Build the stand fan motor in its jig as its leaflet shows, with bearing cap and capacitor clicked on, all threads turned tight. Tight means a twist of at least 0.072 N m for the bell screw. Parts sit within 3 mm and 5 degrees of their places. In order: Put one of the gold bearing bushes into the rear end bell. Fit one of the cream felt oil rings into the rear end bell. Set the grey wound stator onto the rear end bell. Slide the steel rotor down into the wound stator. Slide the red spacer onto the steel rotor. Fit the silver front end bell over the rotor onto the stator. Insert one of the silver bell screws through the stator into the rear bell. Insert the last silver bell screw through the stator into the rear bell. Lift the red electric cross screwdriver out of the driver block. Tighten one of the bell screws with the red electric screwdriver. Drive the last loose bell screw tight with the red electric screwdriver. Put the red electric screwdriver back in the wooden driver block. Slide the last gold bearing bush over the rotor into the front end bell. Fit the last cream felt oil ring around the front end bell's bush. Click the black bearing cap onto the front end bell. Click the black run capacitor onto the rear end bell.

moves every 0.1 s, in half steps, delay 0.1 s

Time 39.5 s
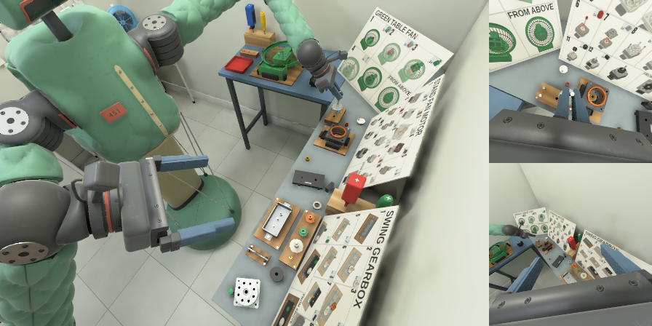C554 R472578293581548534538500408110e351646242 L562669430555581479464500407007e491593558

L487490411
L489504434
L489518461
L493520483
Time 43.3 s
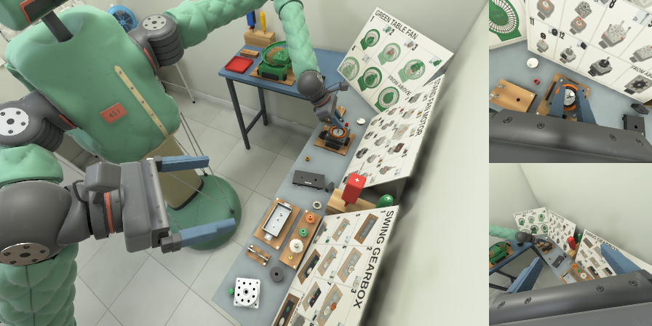C554 R472578293581548534538500408110e351646242 L559683409555581479465500407020e509599539

L488478504
L477458509
L462438523
L460440534500498500500
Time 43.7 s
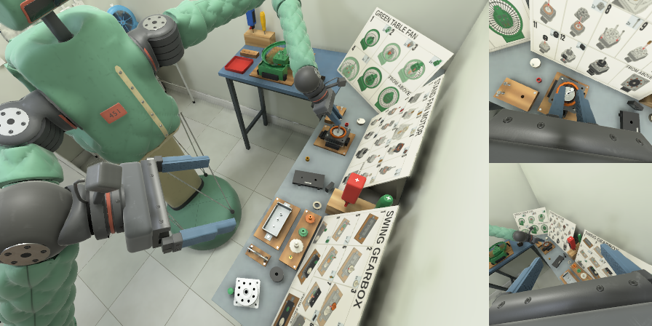C554 R472578293581548534538500408110e351646241 L556677410555581479464500407020e508598542

L499488543500494497500
L546544546500492497511
L568570542500494500500
L568572539500494500500
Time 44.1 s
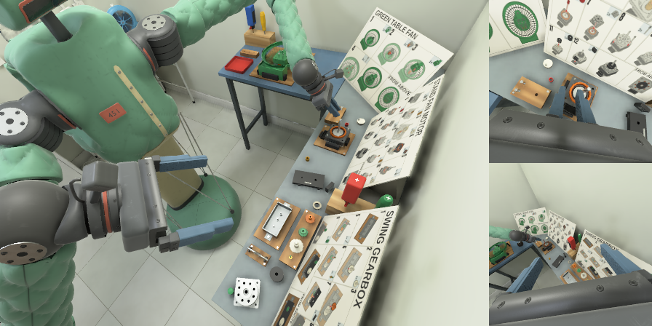C554 R472578293581548534538500408110e351646242 L557676418557580481468500405020e502597548

L558560535499494498500
L543548528499494498500
L530530520
L518520514502498499500
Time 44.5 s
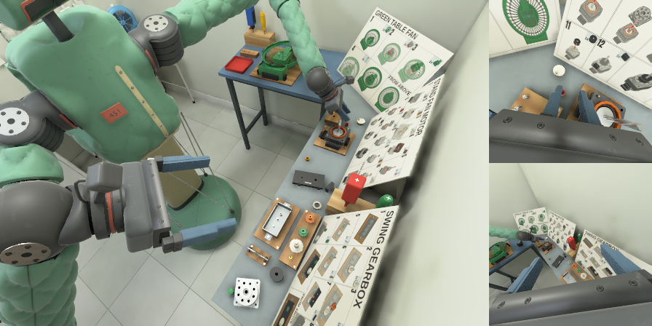C554 R472578293581548534538500408110e351646241 L572692427558580483472500404031e503598547

L510510507
L506504505500498500500
hold
hold
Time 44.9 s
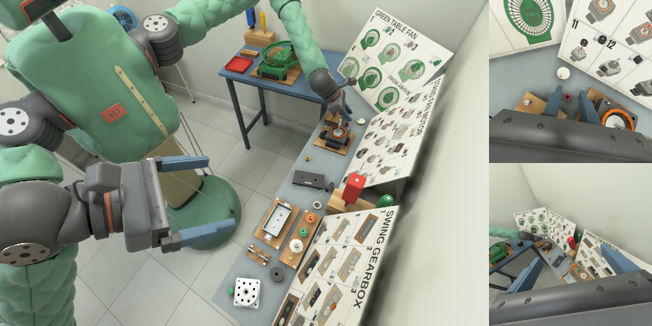C554 R472578293581548534538500408110e351646241 L574694428558580484473500404031e503599546

hold
L497496500
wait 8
L497518500
L497538500
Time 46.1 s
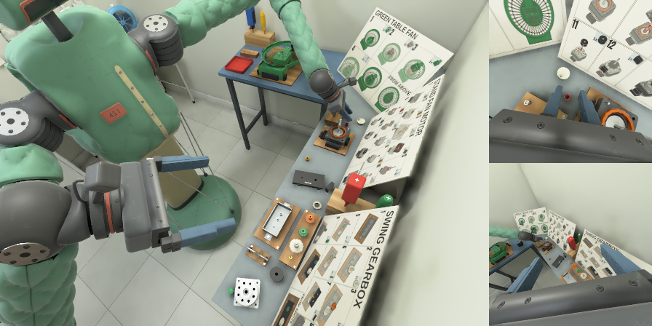C554 R472578293581548534538500408110e351646241 L575695428558580484474500404031e504599546

L498544501
L498536501
L496524501
L497512500
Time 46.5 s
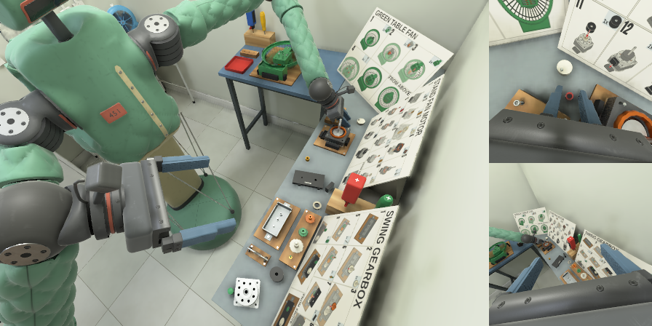C554 R472578293581548534538500408110e351646242 L575705428558580484474500404031e506601543

L497502500
hold
L497496500500500500478
hold
hold
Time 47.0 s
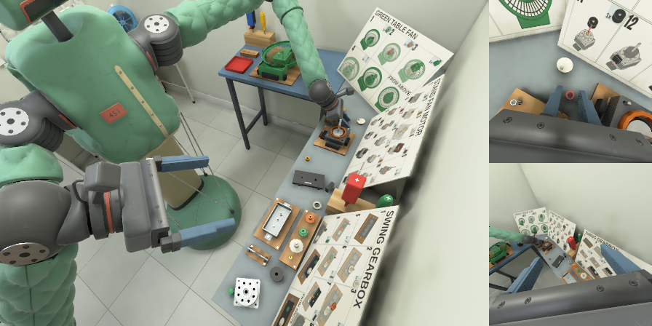C554 R472578293581548534538500408110e351646241 L574706428558580484474500404031e506601543

hold
hold
hold
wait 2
L498480501
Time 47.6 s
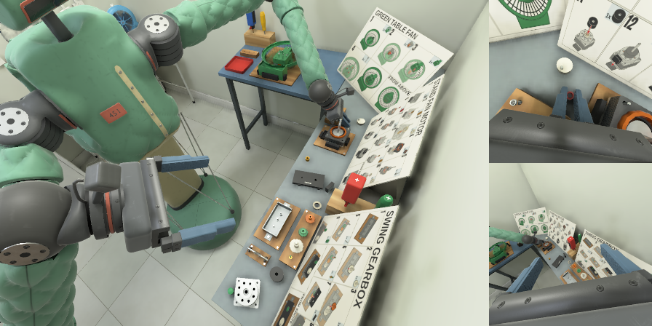C554 R472578293581548534538500408110e351646242 L575706428558580484474500404014e506601543

L497458500
L496432498
L491412494
L480406483500502500500
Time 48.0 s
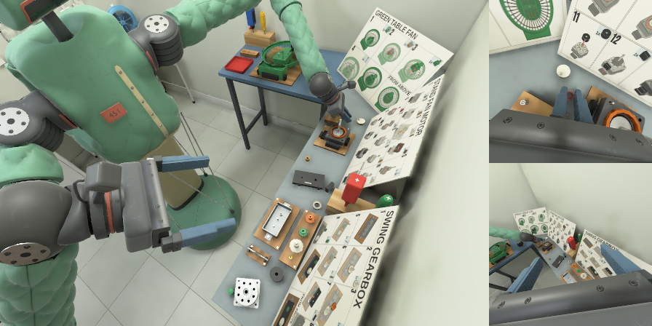C554 R472578293581548534538500408110e351646241 L574698428558580484474500404014e504599545

L466410470500504500500
L455424459502506499500
L447438447502506499500
L445450446500506500500
